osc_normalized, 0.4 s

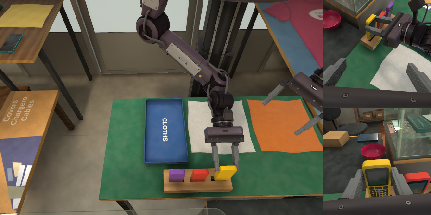R 470 -16 921, 93 8 -35, 8 -100 0, 47. L 346 131 1030, 39 -57 -73, -82 -57 0, 110. Base. Camera 693 -198 1539, -57 -4 -82, -7 100 0

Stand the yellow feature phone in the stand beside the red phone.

[-0.018, -0.027, -0.043, -0.016, -0.005, 0.006, 0.35, 0.000, 0.000, 0.000, 0.000, 0.000, 0.000, -1.00, 0.000, 0.000, 0.000]
